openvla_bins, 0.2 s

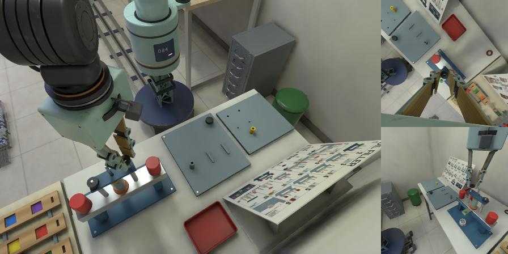R -164 74 534, 0 55 83, -34 78 -52, 26. Base. Camera 764, 0 -56 -83

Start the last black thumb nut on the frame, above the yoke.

128 129 131 128 128 128 26 128 128 128
